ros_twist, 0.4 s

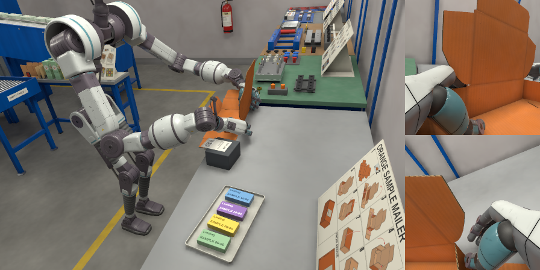R 764 -43 850, -7 81 -58, 98 -6 -20, 25, tips 20 37 153, 30 81 155, 6 83 154. L 740 224 826, 6 -74 -67, -92 22 -32, 37, tips 28 -31 153, 30 -88 155, 6 -89 154. Base. Camera 1089 -1250 1565, -34 79 -51, 93 34 -10

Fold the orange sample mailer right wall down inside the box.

right_twist: {linear: {x: -0.015, y: 0.102, z: 0.001}, angular: {x: 0.16, y: -0.01, z: -0.03}}
right_gripper: {position: 0.013}
right_thumb: {thumb_x: 0.000, thumb_y: 0.005, thumb_z: -0.001}
right_index: {index_x: 0.000, index_y: -0.019, index_z: 0.000}
right_middle: {middle_x: 0.000, middle_y: -0.016, middle_z: 0.000}
left_twist: {linear: {x: 0.000, y: -0.001, z: 0.000}, angular: {x: 0.00, y: 0.00, z: 0.00}}
left_gripper: {position: 0.048}
left_thumb: {thumb_x: 0.000, thumb_y: 0.003, thumb_z: 0.000}
left_index: {index_x: 0.000, index_y: -0.009, index_z: 0.000}
left_middle: {middle_x: 0.000, middle_y: -0.007, middle_z: 0.000}
cmd_vel: {linear: {x: 0.000, y: 0.000}, angular: {z: 0.000}}
